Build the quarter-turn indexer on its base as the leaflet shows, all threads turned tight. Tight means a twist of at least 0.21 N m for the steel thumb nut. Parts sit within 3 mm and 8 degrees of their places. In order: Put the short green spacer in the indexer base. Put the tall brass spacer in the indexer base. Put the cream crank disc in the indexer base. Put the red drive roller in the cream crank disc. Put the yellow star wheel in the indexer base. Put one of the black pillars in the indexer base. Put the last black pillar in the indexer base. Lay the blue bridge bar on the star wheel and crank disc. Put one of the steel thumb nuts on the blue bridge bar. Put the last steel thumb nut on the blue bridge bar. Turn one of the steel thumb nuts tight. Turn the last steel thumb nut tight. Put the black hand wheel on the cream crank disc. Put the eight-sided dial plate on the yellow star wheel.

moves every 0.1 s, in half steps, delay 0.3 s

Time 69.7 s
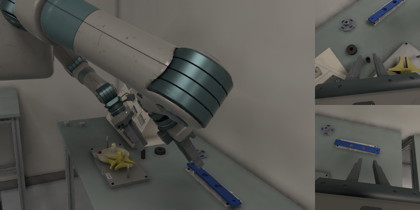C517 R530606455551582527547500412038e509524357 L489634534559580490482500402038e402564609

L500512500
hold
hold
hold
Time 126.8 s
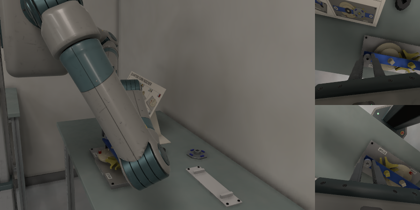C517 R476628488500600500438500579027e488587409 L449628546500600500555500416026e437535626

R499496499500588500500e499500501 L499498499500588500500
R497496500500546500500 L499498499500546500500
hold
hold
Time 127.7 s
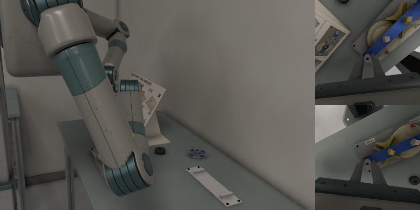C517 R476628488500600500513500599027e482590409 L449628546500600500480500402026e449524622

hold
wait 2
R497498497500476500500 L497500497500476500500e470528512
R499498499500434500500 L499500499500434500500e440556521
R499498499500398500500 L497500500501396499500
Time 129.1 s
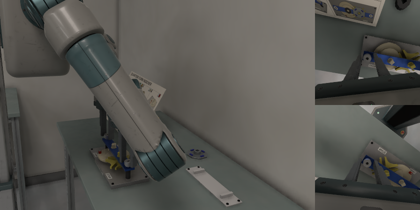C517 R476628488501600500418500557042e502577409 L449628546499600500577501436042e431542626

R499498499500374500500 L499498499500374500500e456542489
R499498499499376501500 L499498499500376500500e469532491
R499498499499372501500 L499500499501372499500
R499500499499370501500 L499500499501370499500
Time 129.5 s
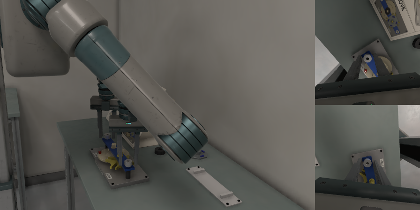C517 R476628488501600500404501472042e516565414 L449628546500600500598500520042e418553624

R499498499500368500500 L499500499500368500500e457542480
R499498499500368500500 L499498499500368500500
R499498499500368500500 L499498499500366500500
R499498499499368501500 L499498499500366500500
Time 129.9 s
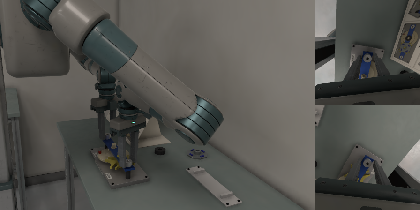C517 R476628488501600500441500419042e523557418 L449628546500600500565500576042e414558623

R499498499499366501500e542426551 L497500500501366499500
R499498499499366501500 L497500500501368499500
R499498499500366500500 L499500499501368499500e456546462
R499498499500368500500 L499498499501368499500
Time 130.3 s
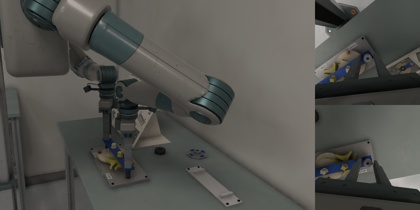C517 R476628488501600500516500401042e530547425 L449628546500600500491500600042e406566618

R499498499500368500500 L499498499501366499500
R499498499499368501500 L499498499500366500500
R499498499499366501500 L499500499500366500500e454552439
R500498497499384501500 L497500500501384499500
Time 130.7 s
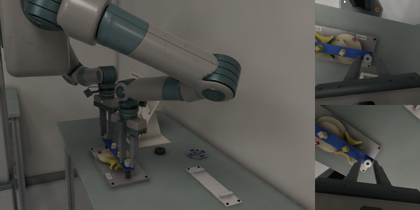C517 R476628488501600500582500443042e536534435 L449628546500600500423500564042e398574612

R500498497500424500500 L497500500501424499500
L499498499
hold
hold
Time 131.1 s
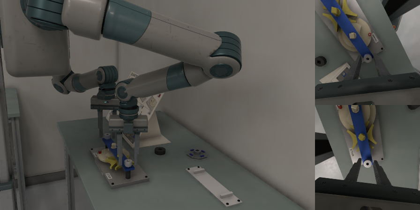C517 R476628488500600500599500516042e539522447 L449628546500600499400500492042e389583602

hold
R499498499500500500460 L499498499500500500460
R499498499500500500460 L499498499500500500460
R499498499500500500463 L499498499500500500466
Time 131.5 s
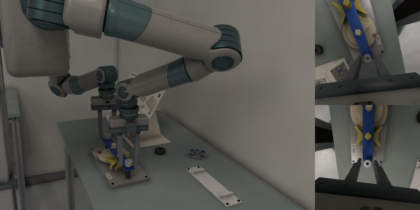C517 R476628488500600500595500531042e539519449 L449628546500600500403500476042e387585599

hold
hold
hold
hold
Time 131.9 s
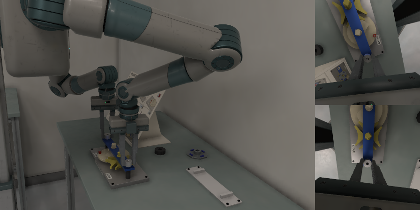C517 R476628488500600500595500531027e539519449 L449628546500600500403500476026e387585599

hold
R497500500500544500500e494550447 L499498499500544500500
R497500500500588500500 L499500499500588500500
R499500499500620500500 L499500499500622500500
R499500499501630501500 L499500499500630500500e553446562
R497500500500634500500 L499500499500634500500
R497500500500634500500 L499500499500634500500
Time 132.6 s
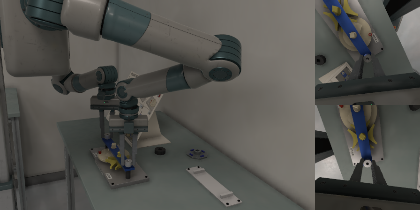C517 R476628488500600500600500502027e538525444 L449628546500600500400500506026e390582602

R497500500501634499500 L499500499500634500500
R497500500501634499500 L499500499500632500500e553448541
R497500500501634499500 L499500499500632500500
R497500500501634499500 L499500499500632500500
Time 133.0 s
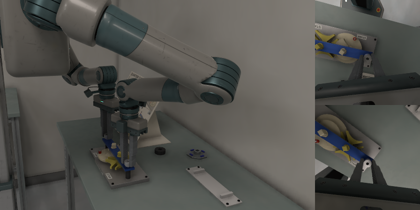C517 R476628488500600499565500424027e533541430 L449628546500600500442500582026e400571614

R497500500503630500500 L499500499500630500500
R497500500501626501500e463550464 L499500499500626500500
R497500500501626501500 L499500499500626500500
R497500500500630500500 L499500499500628500500e552450523
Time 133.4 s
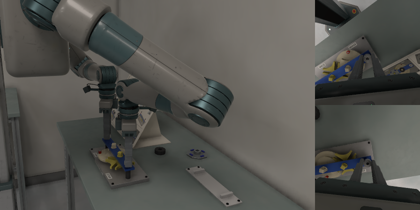C517 R476628488500600500491500400027e527552421 L449628546500600500517500599026e408563620

R497500500501632499500 L499500499500632500500
R497500500501634499500 L499500499500632500500
R497500500501634499500 L499500499500632500500
R497500500501634499500 L499500499500632500500
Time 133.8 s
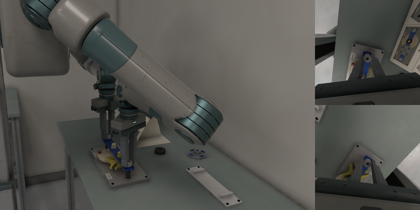C517 R476628488500600499432500427027e521558417 L449628546500600500574500567026e414557623

R497500500503632500500e440554477 L499500499500634500500e556444507
R497500500503632500500 L499500499500634500500
R497500500501632501500 L499500499500634500500
R497500500500634500500 L499500499500634500500
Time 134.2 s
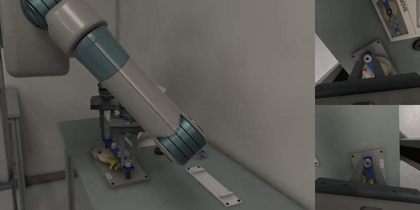C517 R476628488500600500400500498027e512569412 L449628546500600500600500495026e423549625

R497500500500634500500 L499500499500634500500
R497500500500634500500 L499500499500632500500
R497500500500634500500e415552498 L499500499500632500500e568434485
R499500499501630499500 L499500499500630500500
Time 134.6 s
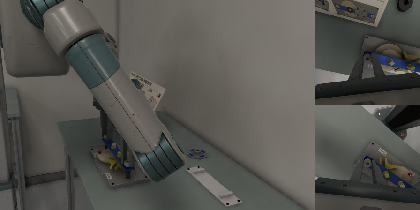C517 R476628488500600500435500576027e497581409 L449628546500600500558500419026e435537626

R499500499500598500500e442530503 L499500499500598500500
L499500499500556500500
R499500499500520500500
hold
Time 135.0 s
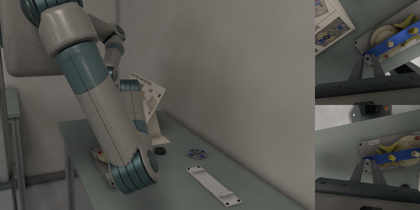C517 R476628488500600500497500600027e485588409 L449628546500600500495500400026e444529624

hold
hold
R499500499500500500515 L499500499500498500516
hold
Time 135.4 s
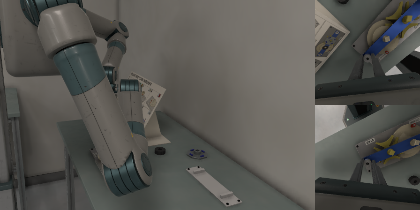C517 R476628488500600500513500599027e482590409 L449628546500600500479500402026e448525623

hold
hold
hold
hold
R497498500501484499500 L499498499500484500500
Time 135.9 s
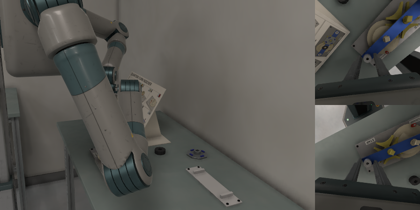C517 R476628488500600500513500599042e481590409 L449628546500600500479500402042e448525623

R497498500501444499500 L499498499500444500500
R499498499500404500500 L499498499500404500500
R500498497500378500500 L497500500500378500500
R499500499500370500500e593442503 L497500500501370499500
R499500499500368500500 L497500500501368499500
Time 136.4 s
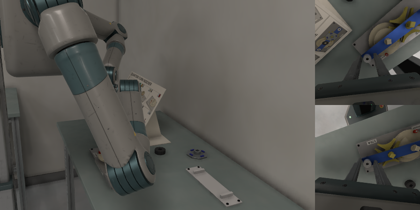C517 R476628488501600500494500600042e483589408 L449628546500600500497500400042e446527623

R499498499499368501500 L499498499501366499500
R499498499499368501500 L499498499500366500500
R499498499499366501500 L499498499500366500500
R499498499499366501500 L499500499501368499500
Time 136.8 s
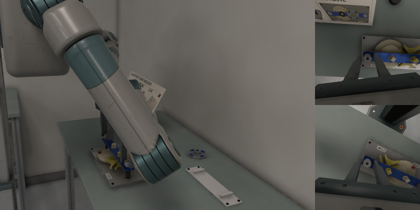C517 R476628488501600500426500568042e498580409 L449628546500600500568500426042e435537626

R499498499499366501500 L499500499501368499500e449548493
R499498499500368500500 L499500499501368499500
R499498499500368500500 L499498499501366499500
R497498497500368500500 L497500500501366499500
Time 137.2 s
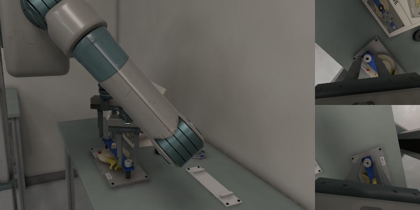C517 R476628488501600500401501485042e513568413 L449628546500600500600500507042e423549625

R499498499499368501500 L497500500501366499500
R499498499499366501500 L497500500500368500500e452546482
R499498499499366501500 L499498499500368500500
R499498499499366501500e548430542 L499498499500366500500
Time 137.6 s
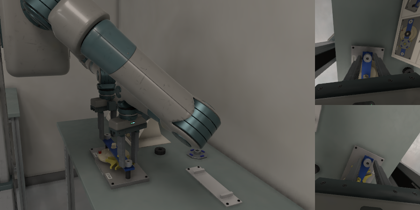C517 R476628488501600500433501425042e520560416 L449628546500600500572500569042e416556623

R500498497500368500500 L499498499501366499500
R500498497500368500500 L499500499501366499500
R497500497500368500500 L499500499501368499500e454546466
R499498499499368501500 L499500499501368499500
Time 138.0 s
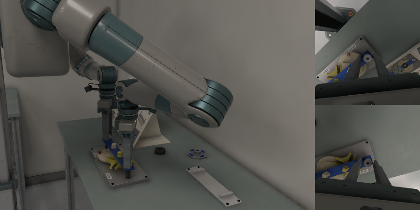C517 R476628488500600500507500400042e528550423 L449628546499600500501500600042e408564620

R499498499499366501500 L499498499501368499500
R499498499499366501500 L499498499501366499500
R499498499500366500500 L497498500501366499500e452550446
R499498499500368500500 L499500499501366499500
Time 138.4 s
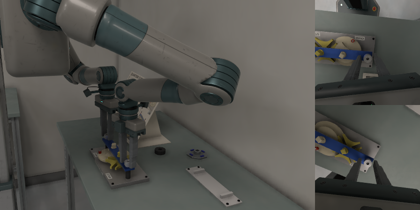C517 R476628488501600500582500443042e536535435 L449628546500600500423500564042e397574611

R499498499500384500500 L497500500501384499500
R499498499499424501500 L497500497500424500500
hold
hold
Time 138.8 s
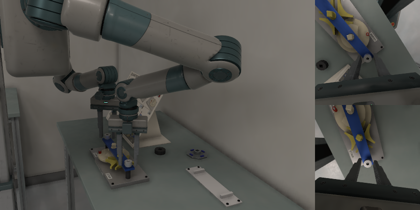C517 R476628488501600501599499516042e539523446 L449628546500600500400500492042e389583601

hold
hold
R499498499500500500460 L499498499501500499460
R499498499500500500460 L499498499501500499460
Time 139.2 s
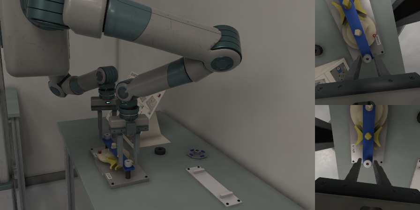C517 R476628488500600500595500531042e539520449 L449628546500600500403500476042e387585599

R499500499500500500470 L499498499500500500460
L499498499500500500490
L499498499500500500490
L499498499500500500490
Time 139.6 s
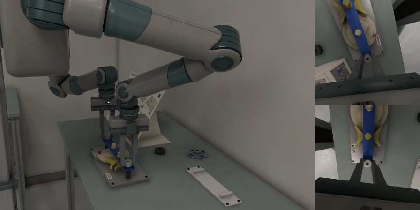C517 R476628488500600500595500532027e539519450 L449628546500600500403500476027e387585599

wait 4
R499500499501544499500e495550445 L499498499500544500500e520478530
R499500499500588500500 L499498499500590500500
R499500499500622500500 L499498499500622500500
R497500497501632501500e478580419 L499498499500630500500
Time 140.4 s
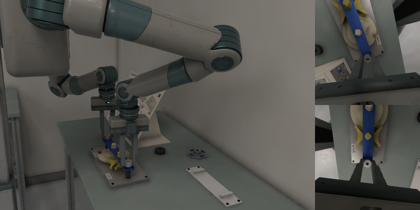C517 R476628488500600500597500526027e539521448 L449628546500600500402500482027e388584600

R497500497501634499500 L499498499500632500500
R497500497501634499500 L499498499500632500500e554446554
R496500498500634500500 L499498499500634500500
R496500498501634501500 L499498499500634500500
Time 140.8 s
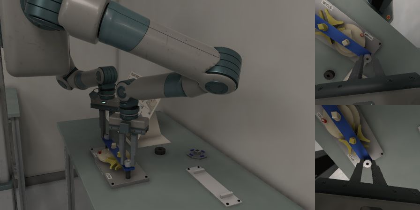C517 R476628488500600500593500463027e537532437 L449628546500600500410500544027e394578608

R496500498501634501500 L499498499500634500500
R496500498500634500500 L499498499500632500500
R496500498500630500500e463556461 L499498499500628500500e551450531
R497500500500626500500 L499498499500626500500
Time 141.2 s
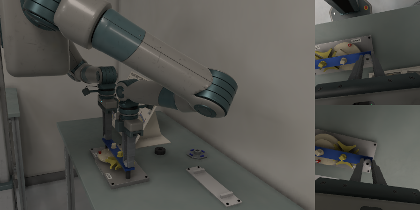C517 R476628488500600500530500405027e530547424 L449628546500600500478500598027e404567617

R497500500500628500500e463550469 L499500499500626500500
R497500500501630499500 L499500499500628500500
R497500500501632499500 L499500499500632500500
R497500500500634500500 L499500499500632500500
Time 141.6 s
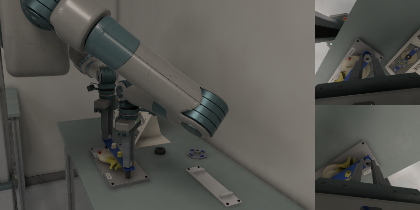C517 R476628488500600500456500410026e523557418 L449628546500600500552500586027e412559622

R497500500501634501500 L499500499500634500500e556448513
R497500500503634500500 L499500499500634500500
R497500500501634499500 L499500499500634500500
R497500500500634500500 L499500499500632500500
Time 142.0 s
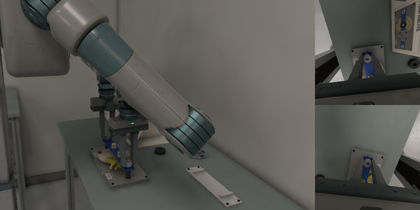C517 R476628488500600499409500458026e517564414 L449628546500600500594500534027e418553624

R497500500500634500500e430554484 L499500499500632500500e561442500
R497500500500634500500 L499500499500632500500
R497500500501634499500 L499500499500634500500
R497500500501636499500 L499500499500634500500
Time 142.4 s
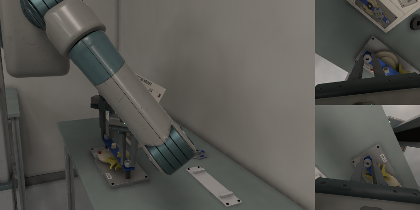C517 R476628488500600500410500545026e503577409 L449629546500600500585500448027e430542626

R497500500501636499500e414554499 L499500499500634500500
R499500499500632500500 L499500499500630500500
R499500499500598500500e443532504 L499500499501598499500
R499500499500556500500
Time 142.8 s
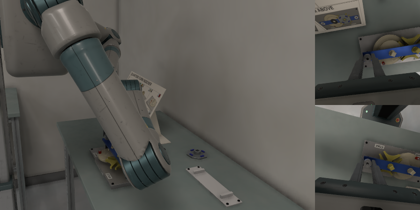C517 R476628488500600500460500592026e492584408 L449629546500600500532500405027e438534625

L499498499500520500500
hold
hold
hold
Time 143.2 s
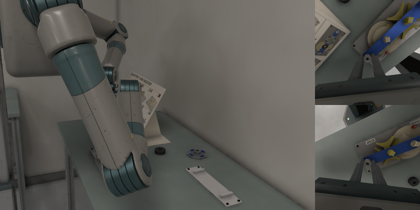C517 R476628488500600500512500599026e481590409 L449629546500600500480500402027e447526623

R499500499500500500516 L499498499500500500515
hold
hold
hold
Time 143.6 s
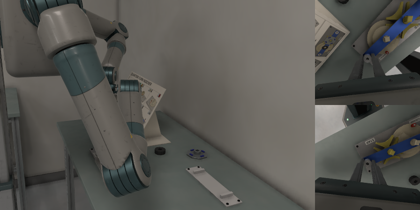C517 R476628488500600500513500599029e481590409 L449629546500600500479500402027e448526623

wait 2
R497498500500484500500 L499500499500484500500e483516505
R497498500500446500500 L499500499500446500500e451544516
R499498499500408500500 L497500500500408500500
R499498499500382500500 L497500500500382500500
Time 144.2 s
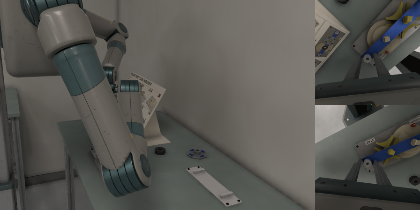C517 R476628488500600500512500599042e481590409 L449628546500600500480500402042e448526623

R499500499500372500500 L497500500501372499500
R499500499501368501500 L499498499501368499500
R500500497500368503500 L499498499501366499500
R500498497499366501500e582438514 L499498499500366500500
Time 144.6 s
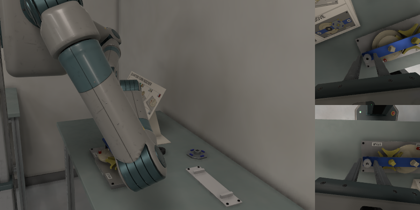C517 R476628488501600500451500587042e493583409 L449629546500600500541500409042e436537626

R499498499500366500500 L497500500500368500500
R499498499500366500500 L499500501501368499500
R497498497499368501500 L497500500501368499500
R499498499499372501500 L499500499501372499500
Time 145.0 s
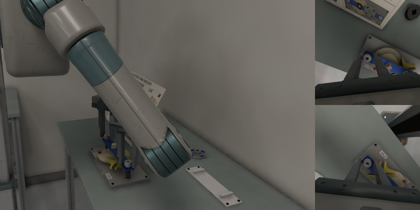C517 R476628488501600500407501536042e503576410 L449628546500600500590500457042e428544626

R499498499499376501500 L499498499500374500500e463536490
R499498499500376500500 L499498499500374500500
R499498499500372500500 L499498499501370499500
R499498499500368500500e553432535 L499500499501368499500e457542480
